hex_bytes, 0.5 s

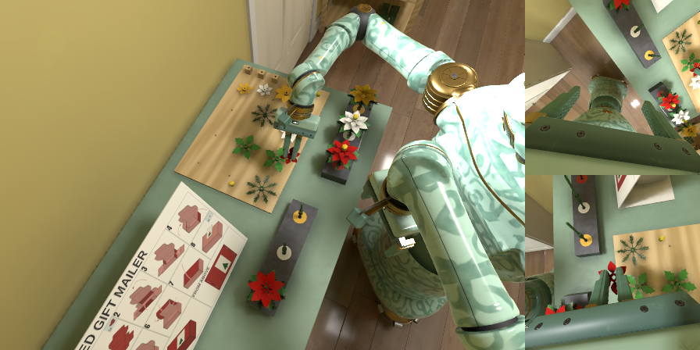R 47 804 474, -17 87 -46, -94 0 33, 14. L 203 625 210, 0 100 0, -24 0 97, 110. Base. Camera 1696, -3 89 45, 100 4 0

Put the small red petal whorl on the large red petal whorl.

D4572DA107AA80889DE77800800800800800800000800800800
